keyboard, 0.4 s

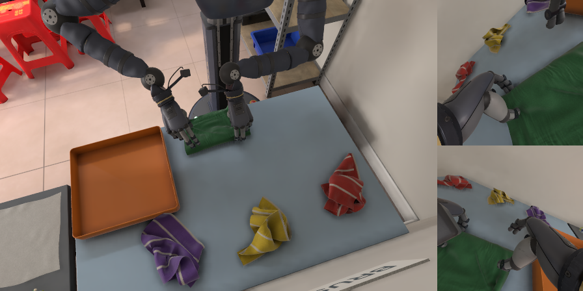R -115 763 433, 36 93 -10, 27 -21 -94, 75, tips 15 2 125, 23 92 125, 6 92 125, -10 40 66, -22 39 59. L 38 827 478, 1 100 -1, -31 1 95, 45, tips 15 -16 124, 24 -77 125, 6 -76 125, -10 -41 66, -21 -39 59. Base. Camera 847, -3 89 45, 100 3 0

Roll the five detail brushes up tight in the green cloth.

R> e1 l1 x1 L> f2 x17 thumb 1 -3 -1 index 0 1 0 middle 0 2 -1 ring 0 0 -2 little 1 0 -2
